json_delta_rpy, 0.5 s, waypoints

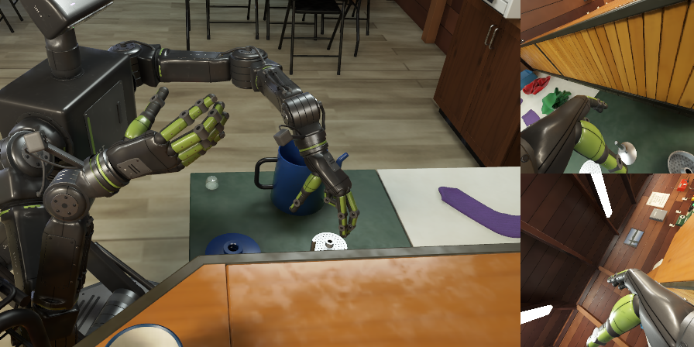R 396 -251 561, 31 82 47, 84 -47 26, 96, tips 15 -12 123, 21 106 124, 4 106 125, -13 107 122, -28 104 102. L 606 -75 231, -9 -25 -96, -95 30 1, 96, tips 15 12 123, 23 -106 124, 6 -106 125, -10 -40 66, -21 -39 59. Base. Camera 638 -825 909, -17 77 -61, 97 25 6

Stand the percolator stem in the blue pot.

{"right": {"position": {"x": -0.6, "y": 0.4, "z": 0.7}, "rotation": {"roll": 0.1, "pitch": -0.2, "yaw": 0.0}}, "left": {"position": {"x": 6.4, "y": 6.8, "z": 2.3}, "rotation": {"roll": 1.7, "pitch": -1.0, "yaw": -0.1}, "thumb": {"thumb_x": 0.0, "thumb_y": -0.3, "thumb_z": 0.1}, "index": {"index_x": -0.1, "index_y": -0.1, "index_z": 0.0}, "middle": {"middle_x": 0.1, "middle_y": 0.0, "middle_z": 0.0}, "ring": {"ring_x": -0.7, "ring_y": -0.5, "ring_z": 0.6}, "little": {"little_x": 0.5, "little_y": 0.8, "little_z": 0.3}}, "base": {"forward": 0.1, "left": 0.0, "turn_left": 0.0}}
